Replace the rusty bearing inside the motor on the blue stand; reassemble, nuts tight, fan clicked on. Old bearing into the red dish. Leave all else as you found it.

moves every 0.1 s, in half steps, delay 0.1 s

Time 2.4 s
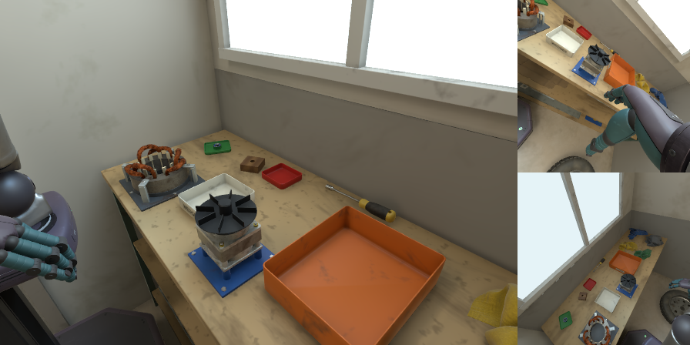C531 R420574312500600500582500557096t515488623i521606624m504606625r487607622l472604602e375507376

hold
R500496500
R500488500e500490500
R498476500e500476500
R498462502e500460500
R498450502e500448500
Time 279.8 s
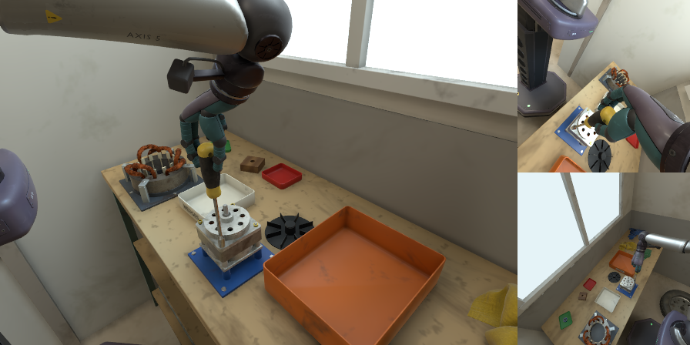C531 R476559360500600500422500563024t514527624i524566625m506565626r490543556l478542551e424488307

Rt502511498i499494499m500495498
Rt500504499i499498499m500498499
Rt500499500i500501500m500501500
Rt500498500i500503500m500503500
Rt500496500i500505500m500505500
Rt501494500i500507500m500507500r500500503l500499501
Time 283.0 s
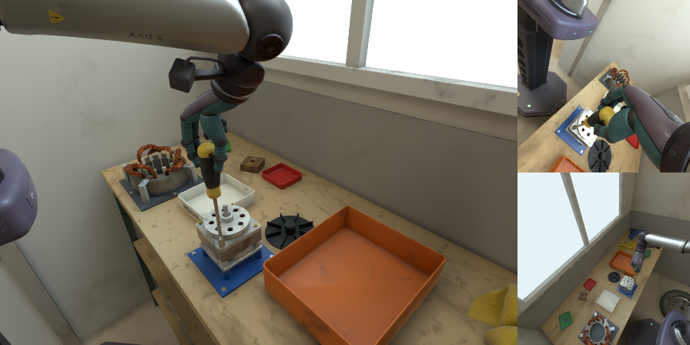C531 R476559361500600500422500563026t515525624i524567626m506565625r490540565l479539558e424488307

Rm500498499r500500497l500501498
Rr500501498
hold
hold
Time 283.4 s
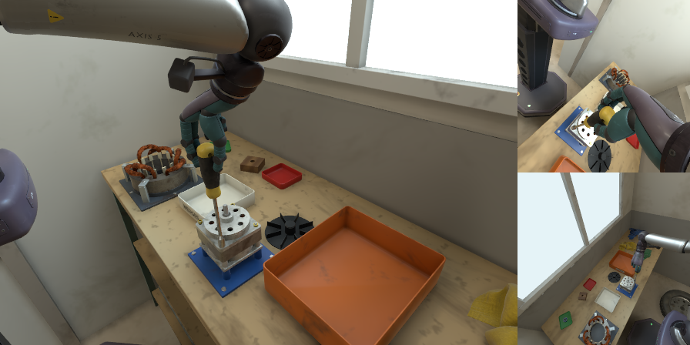C531 R476559361500600500422500563026t515525625i524567626m506565625r490541561l478540556e424488307

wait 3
R497496501
R497492501
R497488501
R497486501
R496484498
R496484498
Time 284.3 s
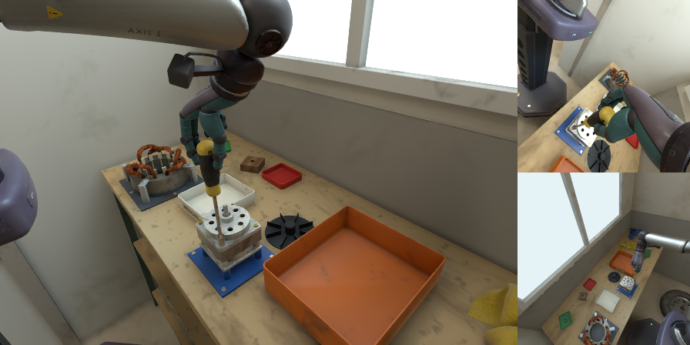C531 R476557361500600500422500563026t515525625i524567626m506565625r490541561l478540556e424487307

R496484498
hold
hold
hold
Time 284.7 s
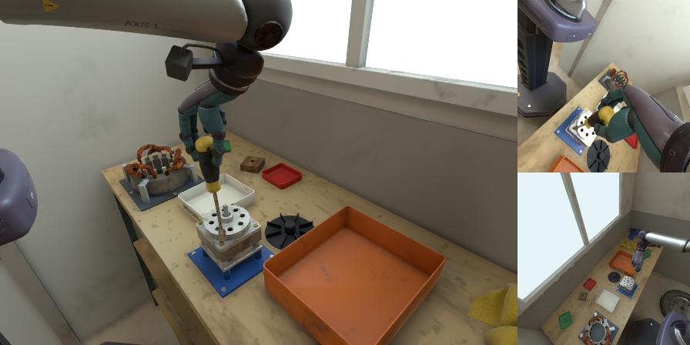C531 R476556361500600500422500563026t515525625i524567626m506565625r490541561l478540556e423487308

hold
R497488501500524500500
R497476501500550500500t501510498i499493498m500496499r500500499l501500499
R499464502500588500500t502516496i499490497m500494498r500500498l501500498
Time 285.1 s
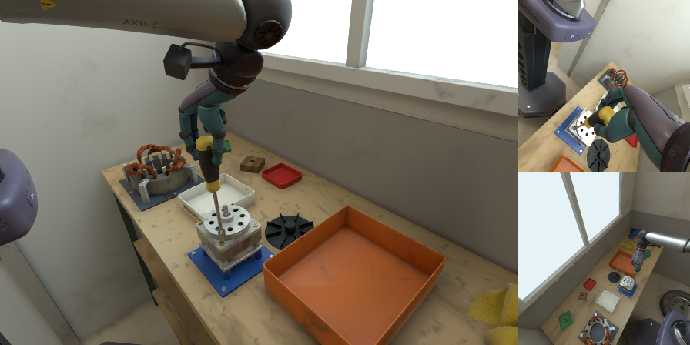C531 R476555361500600500425500566026t515525625i524567626m506565625r490541561l478540556e423486308

R501460503500616500500t502519495i499489497m500492498r500500497
R507468510501636498500l500501498
R513480515500646500500r500501497l500501498
R520490520500650500500m500493497
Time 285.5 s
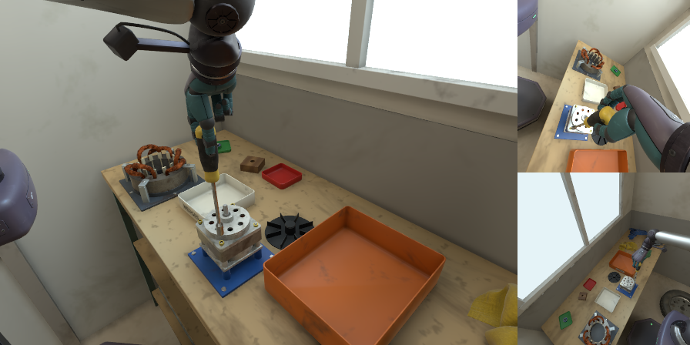C531 R477550361500600499464501593024t515526624i524566626m506564625r490541559l479541553e411477305

R522496519500652500500l500501498
R524498520501652498500r499501499
R523500517499650497500
R519500515499636497500
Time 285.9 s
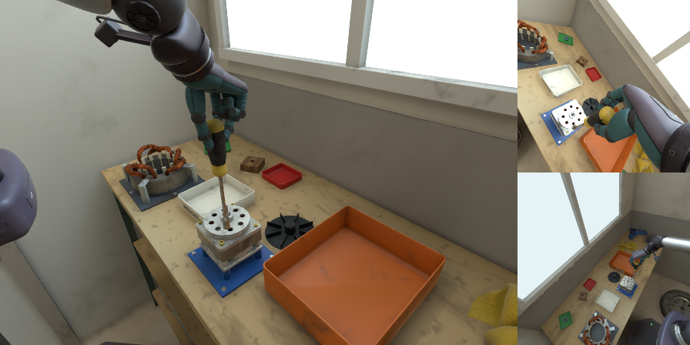C531 R480549365498600499548502587024t515526624i525566626m506564625r490542556l478542551e395463314

R518498513499620497500
R517496512500604496500
R515494511500594496500
R513492510500586496500
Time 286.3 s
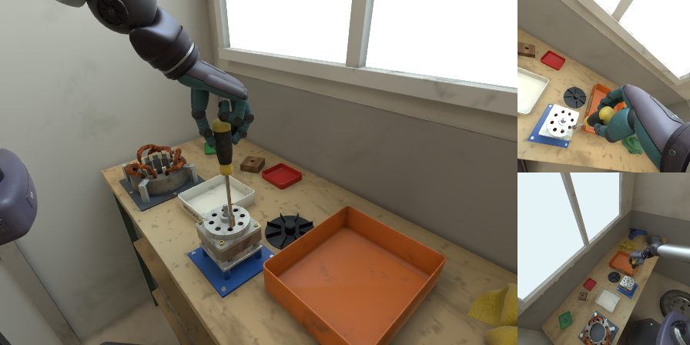C531 R483550367498600499591502542024t515526624i525566626m506564625r489543556l478542551e387453335

R510492511502582496500
R512492512501580498500
R512494512501582498500
R515496511499588497500
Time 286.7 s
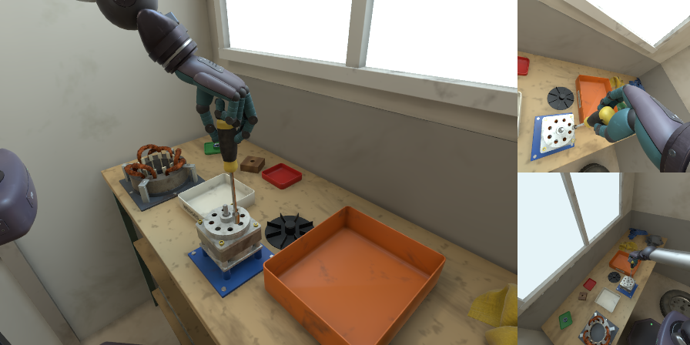C531 R485550368498600500600502506024t515526624i525566626m506564625r489543556l478542551e385451349

R517496510499594497500
R519496511499606497500e553516544
R522494514499622497500
R524496515499638497500t503518495r500501499
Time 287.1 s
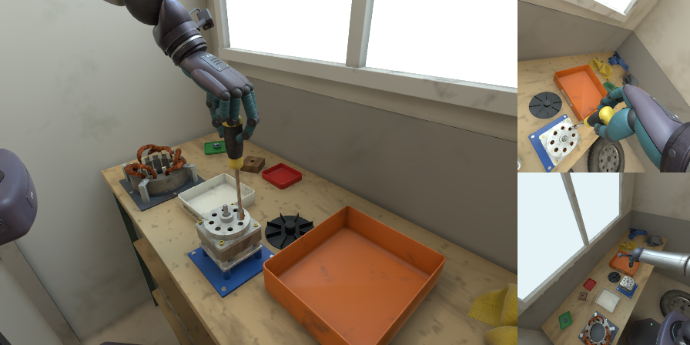C531 R487550370498600501588502453024t515526624i525566626m506564625r489543556l478542551e388452356

R525496518498648499500
R522500519498650499500
R518502519497646501500
R512508517499630502500e607572555
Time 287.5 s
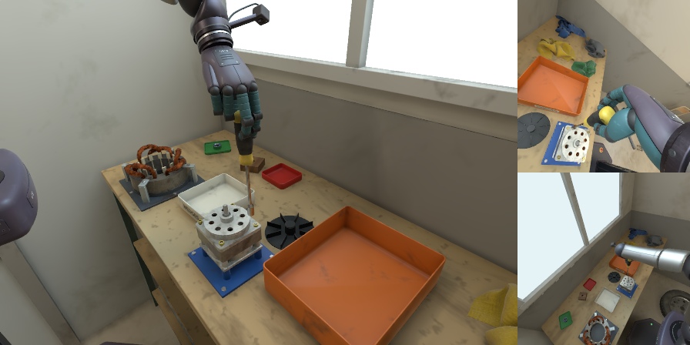C531 R492549373500600502533501406024t516526624i525566626m506564625r490543556l478542551e403458366

R506512511499608502500e590566539
R501516507500582500500
R499518502500562500500
R497518501500548500500
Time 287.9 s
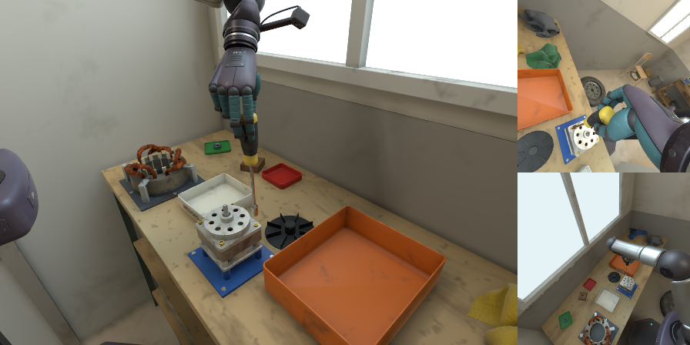C531 R493551375501600501478501403024t516526624i525566626m506564625r490543556l478542551e417468373

R498516499502542501500
R498516499502538501500
R499514497502538501500
R498514499500530500500
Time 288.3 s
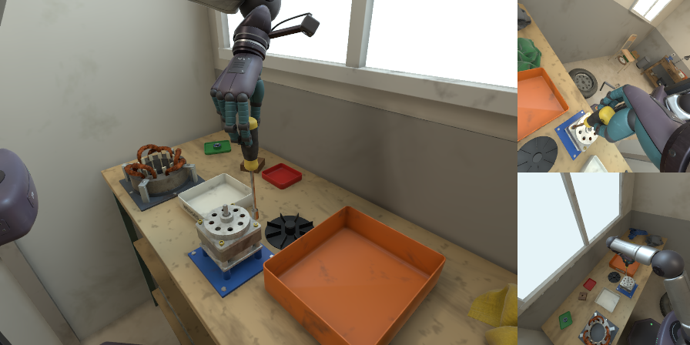C531 R493553375501600501459501409024t516526624i525566626m506564625r490543556l478542551e422472375

R498510499500520500500
hold
R499502497
R499500497
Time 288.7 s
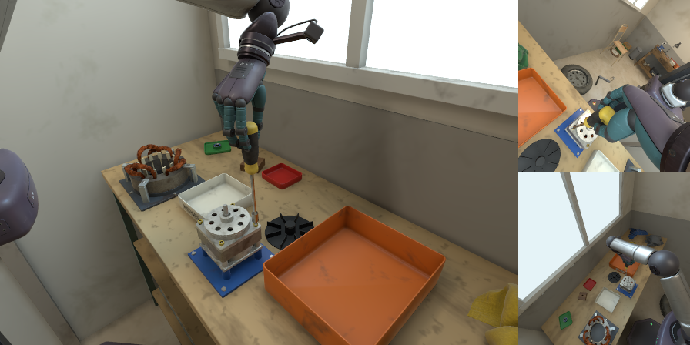C531 R493556375501600501447501415024t516526624i525566626m506564625r490543556l478542551e425475375

hold
hold
hold
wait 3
R499498497
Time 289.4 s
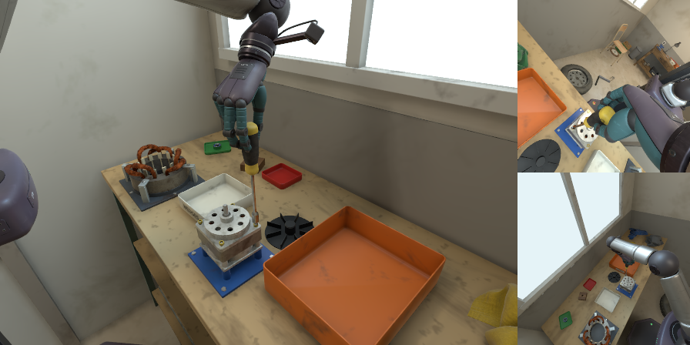C531 R493556375501600501447501415024t516526624i525566626m506564625r490543556l478542551e425475375

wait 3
R497500497
R497504497
R497506497
R497508497
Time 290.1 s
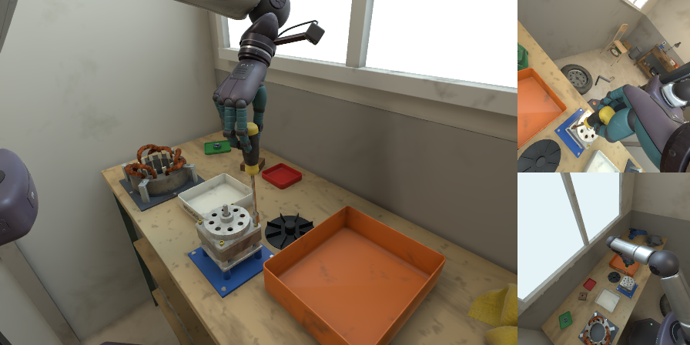C531 R493556374501600501447501415024t516526624i525566626m506564625r490543556l478542551e426475375

hold
R498504499
R498504499
hold
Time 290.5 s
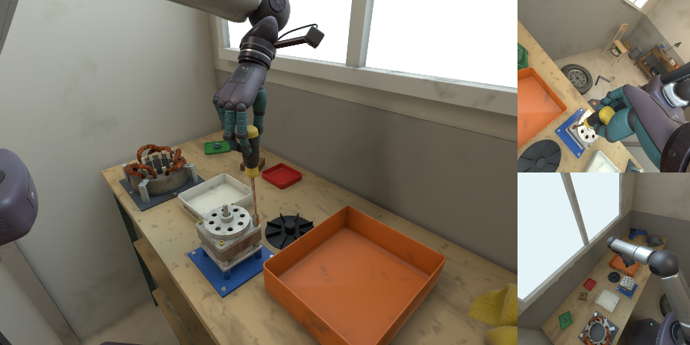C531 R493557374501600501447501415024t516526624i525566626m506564625r490543556l478542551e426475375

R498504499
R496506498
hold
R498498499
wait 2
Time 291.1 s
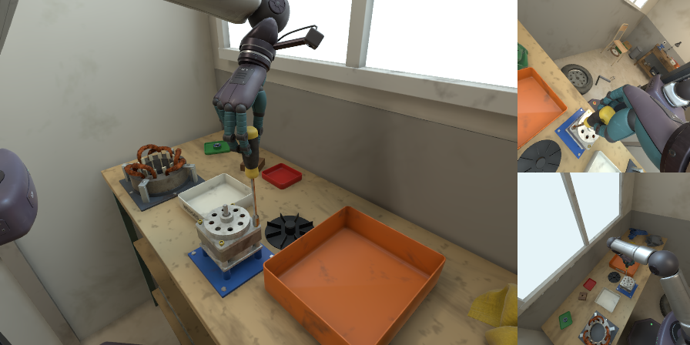C531 R493558374501600501447501415024t516526624i525566626m506564625r490543556l478542551e426476375

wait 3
Rt502520494i498488496
R499500497500496500500t502524492i497486496m500491497
R499500497500490500500t502525492
R496498498500480500500
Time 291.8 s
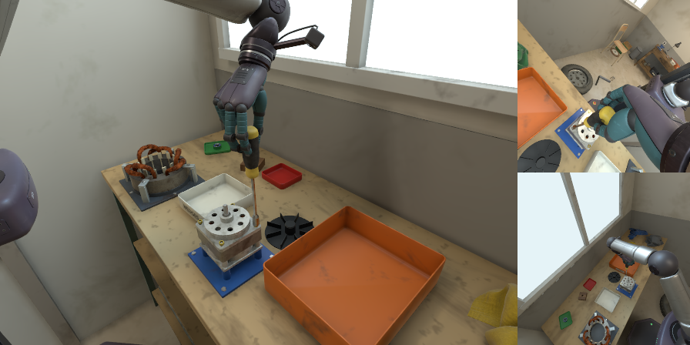C531 R493558374501600501447501415023t516527624i524566626m506564625r490543556l478542551e426476375

R496500498500470500500m499490496
R498500499500462500500
R499500497500454500500
R499498497500450500500
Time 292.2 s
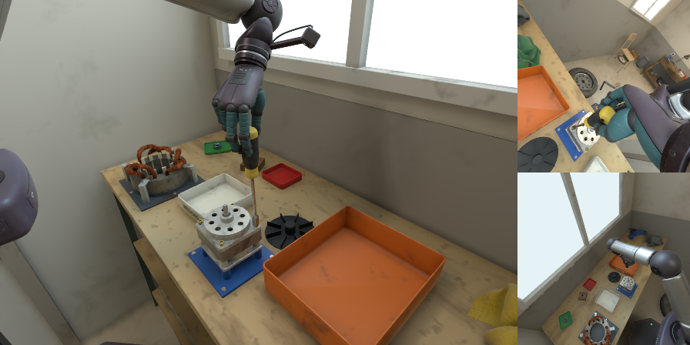C531 R493558374501600501458501409023t515527624i524566626m506564625r490543556l478542551e424474375

R498496499500448500500
R498498499500446500500
R498500499500446500500
R498500499500446500500
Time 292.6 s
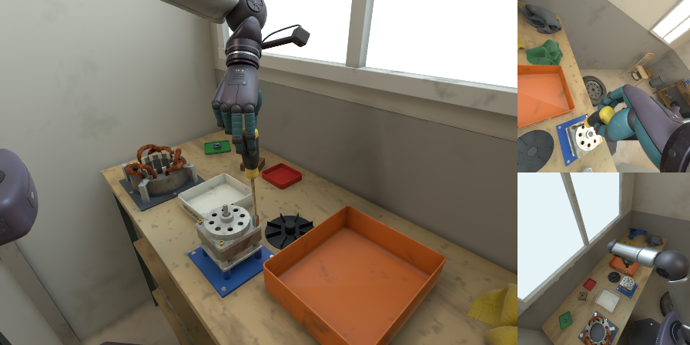C531 R493558374500600501487501401023t515527624i524566626m505564625r490543556l478542551e419470375

R499502497501446498500
R499502497501446498500
R499500497500446500500
R499498497500446500500
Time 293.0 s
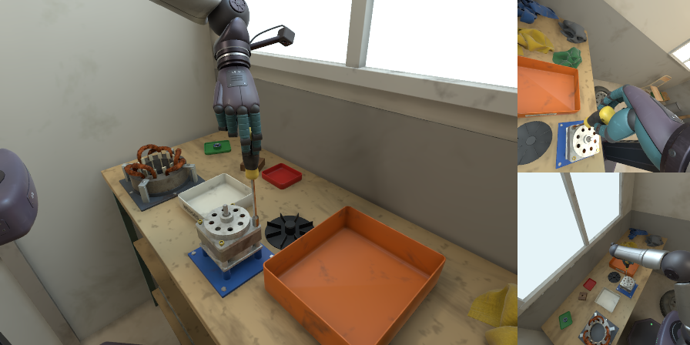C531 R494558374500600501515501401023t515527624i524566626m505564625r490543556l478542551e414465373

R498498499500448500500
R498500499500448500500
R498500499501448498500
R498500499500458500500
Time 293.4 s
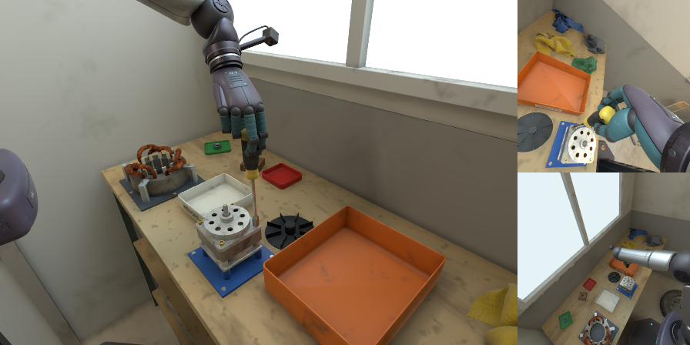C531 R494558374500600501541501409023t515527624i524566626m505564625r490543556l478542551e409462370

R498500499500470500500
R498500499500486500500
R498498499500500500500
R499500497501508498500
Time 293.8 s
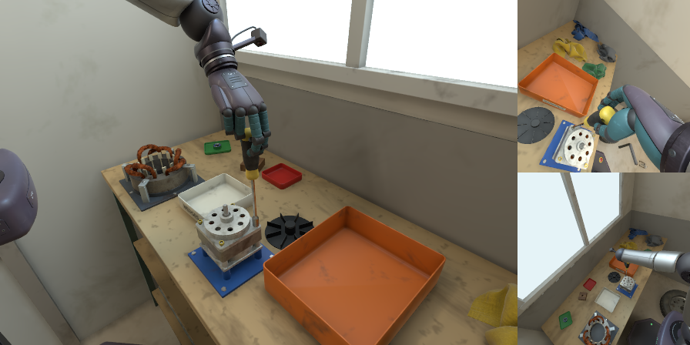C531 R494558374499600501555501416023t515527624i524566626m505564625r490543556l478542551e406460368

R497500497500512500500
hold
R498498499500506500500
hold
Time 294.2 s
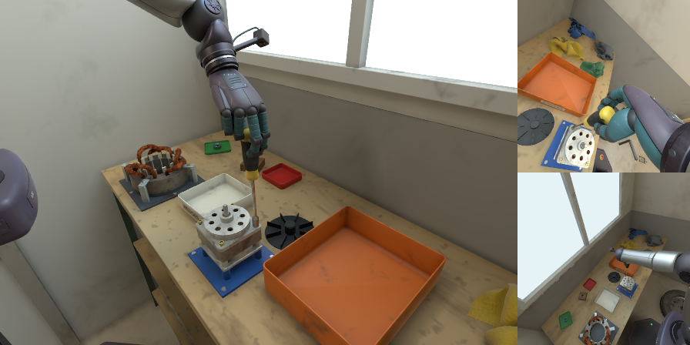C531 R494559374500600501551501414023t515527624i524566626m505564625r490543556l478542551e407460368

hold
hold
Rt501524492i498485495
R496498498500496500500t502527491i498484495m500489496
R496498498500482500500t502528490i498483494m500488495
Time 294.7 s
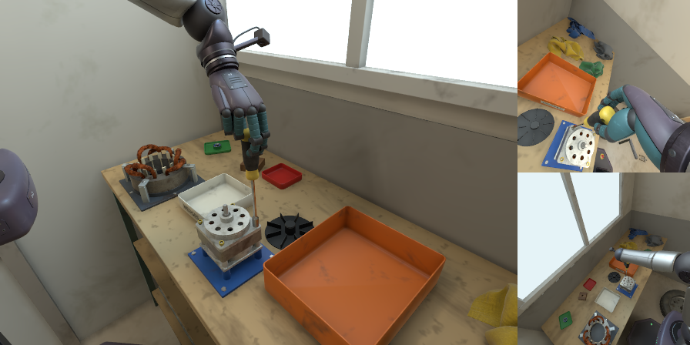C531 R494559374500600501550501413023t515527624i524566626m505564625r490543556l478542551e407460369

R498496499500464500500
R499496497500438500500
R499496497500416500500
R498498499500394500500
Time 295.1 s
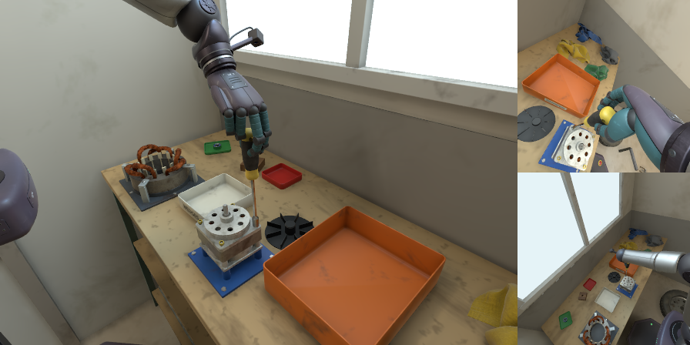C531 R494559374499600501562501421023t514527624i525566625m506564625r490543556l478542551e405459367

R498498499500380500500
R498498499501380498500
R498498499501390498500
R500498500501400498500e502502400
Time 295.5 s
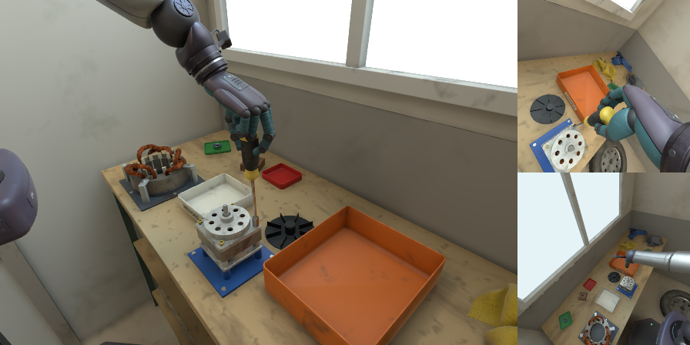C531 R494559374498600500595502467023t514527624i525565625m506564625r490543556l478542551e399455358

R501498498501408498500
R501498498503410499500
R501498498503410499500t504528490
R500496500503408499500
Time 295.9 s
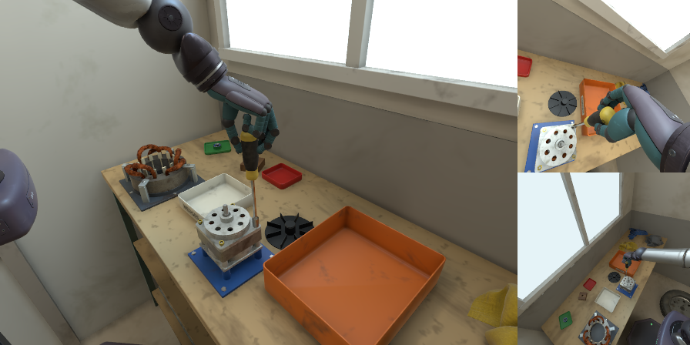C531 R494559374498600499598502517023t514527624i525565625m506564625r490543556l478542551e400456343

R500496500503398499500e550594312
R498496499504380502500
R499494497504360502500
R500494496504346500500
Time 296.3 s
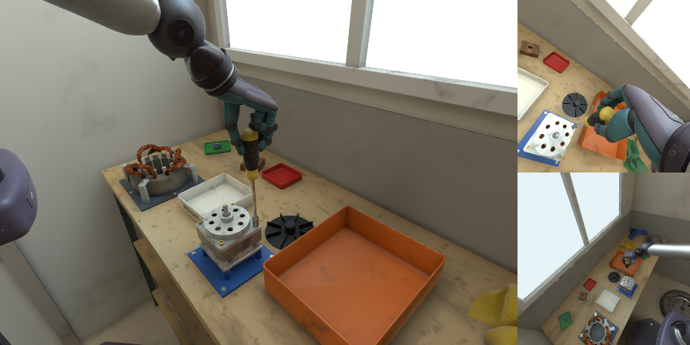C531 R494559375498600498577503564023t515527624i525565625m506564625r490543556l478542551e406467318

R499494497504340500500
R498496499504338500500
R496498500504336502500
R493500501503336503500
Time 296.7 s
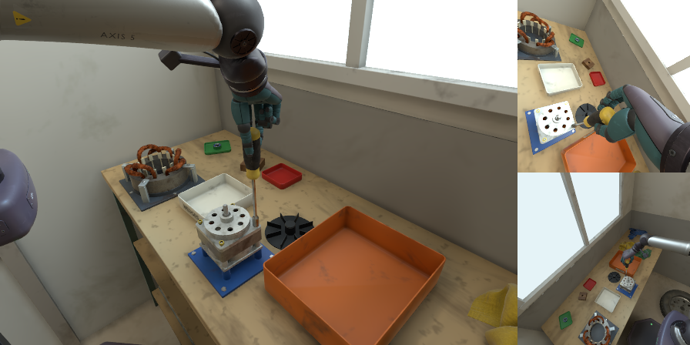C531 R494558375500600498509502600023t515527624i525565625m506564625r490543556l478542551e422492301

R493500501500346504500t505529490e609582598
R493500501500366504500
R493498501498398504500
R494498499498436504500
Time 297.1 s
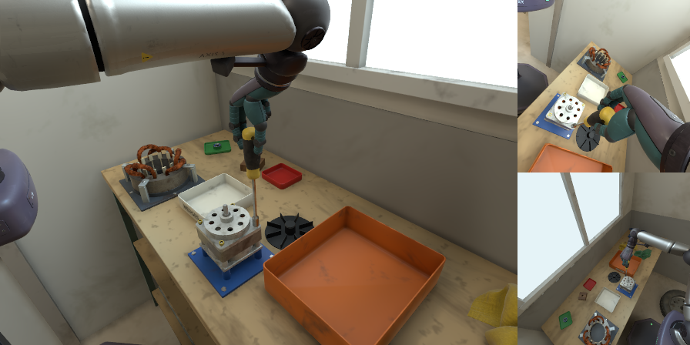C531 R494558375502600500434501575023t515527625i525565625m506563625r490543556l478542551e438505312

hold
hold
hold
hold
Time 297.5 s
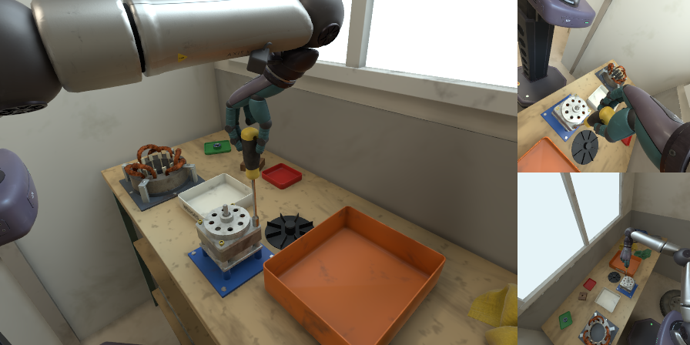C531 R494558375500600499416501555023t516527625i525565625m506563625r490543556l478542551e443508319

hold
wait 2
R495498502
hold
hold
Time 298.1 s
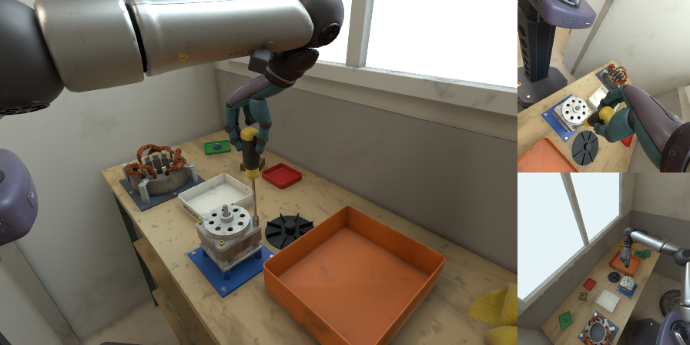C531 R494558375500600499416501554023t516527625i525565625m506563625r490543556l478542551e443508319

hold
Rt502524492i497487496m500492497
Rt501509498i499495499m500497499
Rt500499500i500501500m500501500
Rt500497500i501503500m500503500
R497500501t500495500i500504500m500505500
Rt500490500i500511500m500512500r500499502l500500502
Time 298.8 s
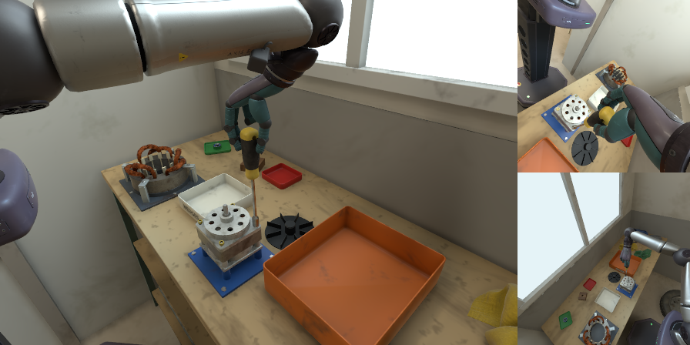C531 R494558375500600499416501554027t515524625i525568626m506565625r490543556l478542551e443508319

Rt500492500i499508500r500498506l501498505
Rt500496500m500506500r500498504l501497506
Ri499500500r500498506l500499503
Rr500499505l500500502
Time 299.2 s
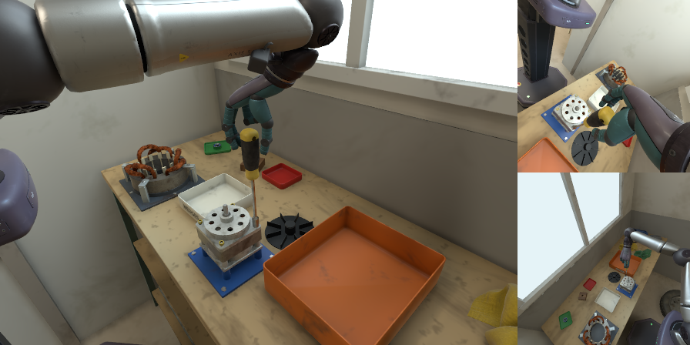C531 R494559375500600499416501554046t515516625i524577626m506576625r490541560l479540555e443508319

R496498498501502498500t500501500l500500502
R496496498499522497500
R496496500496550494500m501500500r500500501
R496494500493588492500l501500501e446462431
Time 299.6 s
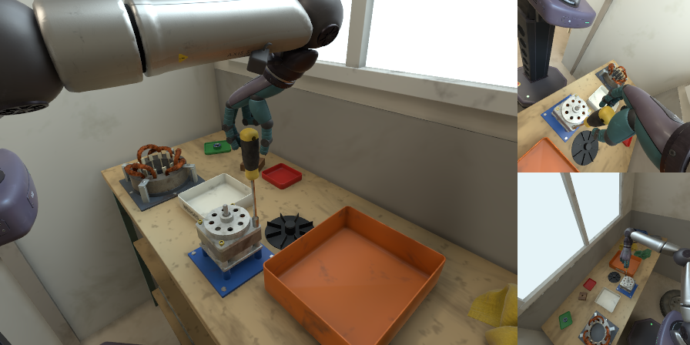C531 R494559375501600499417501556044t515517625i524576626m506576625r490540565l478540558e443508319

R496494500492622490500
R496496500491644491500
R497498501490656493500l500499501
R497500501491660496500e392380477
